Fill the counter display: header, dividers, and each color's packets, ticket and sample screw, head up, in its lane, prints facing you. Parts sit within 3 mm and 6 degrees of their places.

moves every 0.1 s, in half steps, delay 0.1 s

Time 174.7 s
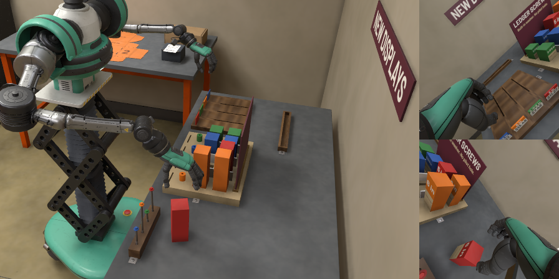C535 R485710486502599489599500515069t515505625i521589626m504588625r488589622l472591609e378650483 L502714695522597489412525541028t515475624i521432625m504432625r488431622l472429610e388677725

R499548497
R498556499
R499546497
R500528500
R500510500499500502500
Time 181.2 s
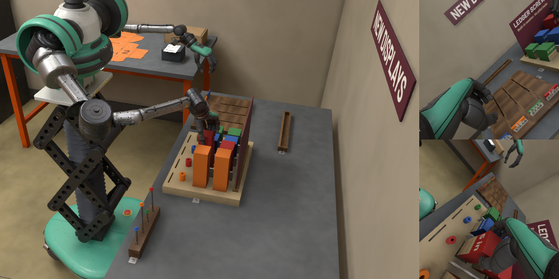C535 R503723567517598487521510597047t515515624i521577625m504578625r487577621l472573609e420671509 L502714695522597489412525541028t515475624i521432625m504432625r488431622l472429610e389677725

R497508496e498496495
R498508499
R497504501
R495502506
R491498509
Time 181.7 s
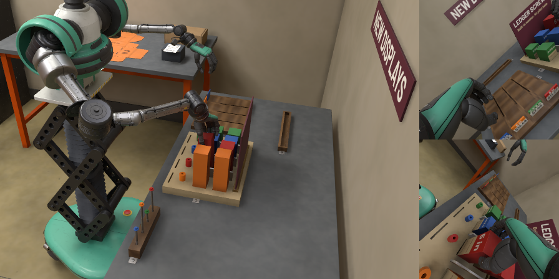C535 R503725567517597485521511597047t515515624i521577625m504578625r487577621l472573609e420671509 L502714695522597489412525541028t515475624i521432625m504432625r488431622l472429610e389677725

R492498507
R498500499504500502500
R504500493509500504500
R507500490511500505500
R507500490508500506500
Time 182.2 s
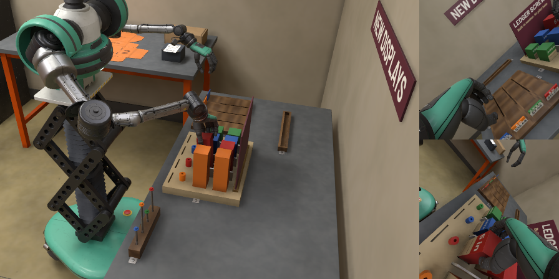C535 R502726567516598488521508597047t515515624i521577625m504578625r487577621l472573609e420672509 L502714695522597489412525541028t515475624i521432625m504432625r488431622l472429610e389677725

R507500490508500506500
R506500492509500504500
R505504494
R504506496
R502508496502500501500
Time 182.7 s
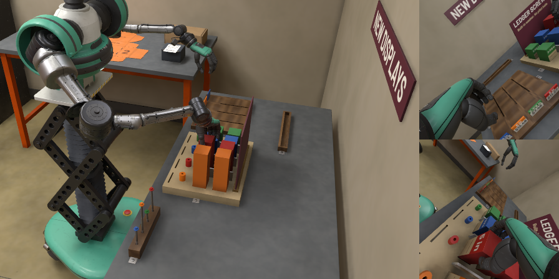C535 R504727565511599495521503598047t515515624i521577625m504578625r487577621l472573609e420672510 L502714695522597489412525541028t515475624i521432625m504432625r488431622l472429610e389677725

R502508496
R502508496t501522496r501497500
hold
R501500498
hold
